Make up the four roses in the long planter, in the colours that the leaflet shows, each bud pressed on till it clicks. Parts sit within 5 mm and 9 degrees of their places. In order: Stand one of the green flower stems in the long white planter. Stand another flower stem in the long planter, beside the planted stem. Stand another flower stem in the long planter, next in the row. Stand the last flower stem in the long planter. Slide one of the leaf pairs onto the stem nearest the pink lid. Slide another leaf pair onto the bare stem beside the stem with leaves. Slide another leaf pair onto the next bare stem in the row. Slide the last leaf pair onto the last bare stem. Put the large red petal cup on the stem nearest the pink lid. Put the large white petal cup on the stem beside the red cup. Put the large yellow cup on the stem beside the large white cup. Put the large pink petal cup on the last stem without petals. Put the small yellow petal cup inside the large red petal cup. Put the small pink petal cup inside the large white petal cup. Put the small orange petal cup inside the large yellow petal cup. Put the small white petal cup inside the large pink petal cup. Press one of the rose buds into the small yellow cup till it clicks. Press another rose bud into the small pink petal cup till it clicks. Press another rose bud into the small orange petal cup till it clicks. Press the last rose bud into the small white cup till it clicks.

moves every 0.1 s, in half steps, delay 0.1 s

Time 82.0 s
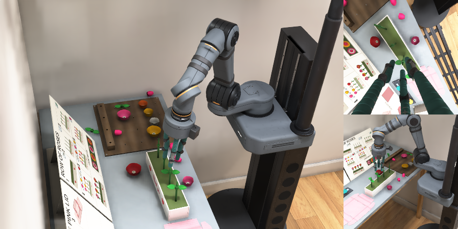C540 R501788547490599502592508539027e539695591

R415522582498548498500
R414536586498550498500
R416540584498550500500
R414540584496550499500
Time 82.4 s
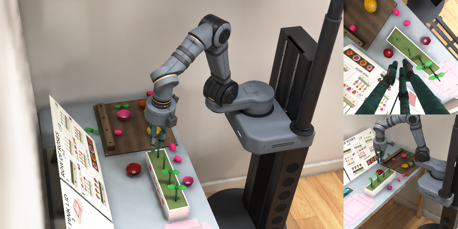C540 R485794563493600504599506508018e529696595

R414542584496552501500
R412542585498552502500
R414540584498550500500
R414540584498550500500
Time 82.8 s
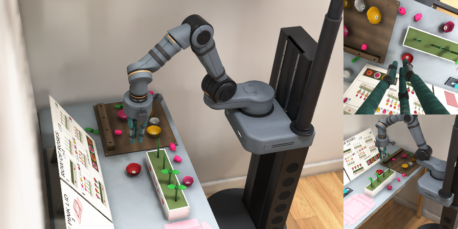C540 R466803581496600504595505470018e513702601

R412542583498550502500
R414542584498550502500
R414542584498550502500
R412542583498552502500
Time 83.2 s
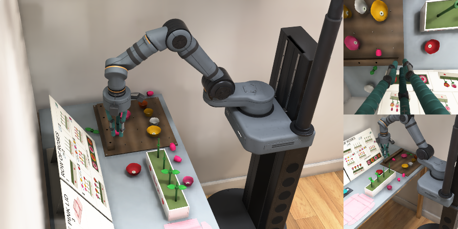C540 R447812599499600503577503437018e497712609

R412540583497552503500
R413540581497550503500
R423536571498544502500
R434532561498536502500
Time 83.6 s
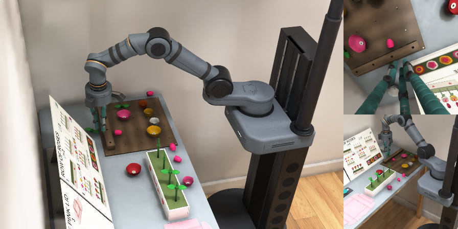C540 R429820617501600501548501412018e482729619

R449522544499528504500
R465514531500520502500
R476508517500512502500
R483506511500506502500
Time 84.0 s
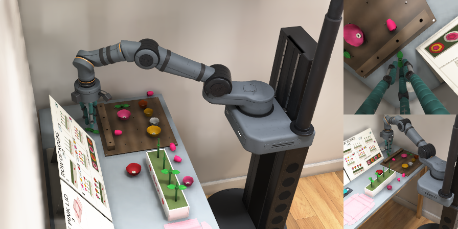C540 R420825626501600500531499405018e477742624

hold
hold
R500500500
hold
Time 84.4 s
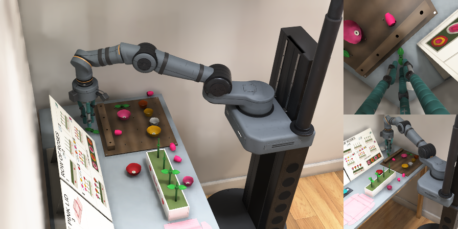C540 R418825627500600500529499404018e476743625

hold
hold
R500502498
R503504497
R505506495
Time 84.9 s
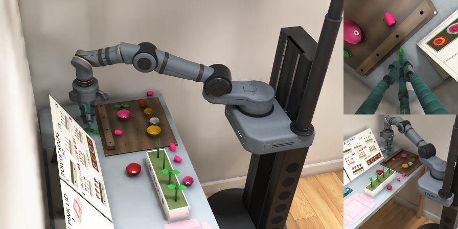C540 R419826626500600500529500404018e476743624

R507506495
R507506497
R507506497
R507508497
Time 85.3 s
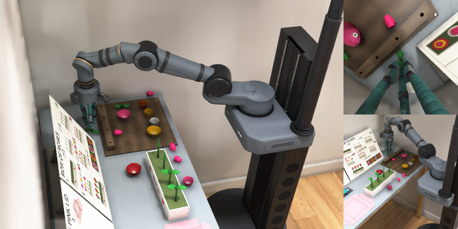C540 R420827626500600500529500404018e477741624

R507508495
R507508497
R502508498
R502510500
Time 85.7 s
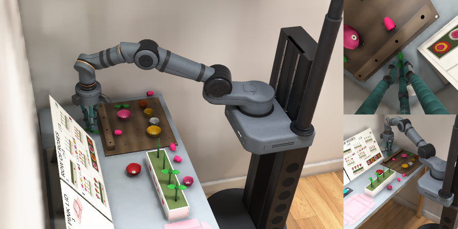C540 R421829625500600500529500404018e478739623

R500512500
R500510500
R500510500
R500510500
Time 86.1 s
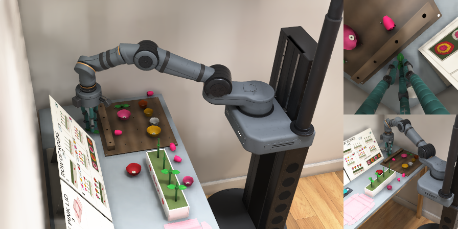C540 R421832625500600500529500404018e477740623

R500510500
R500510500
R500512500
R500508500
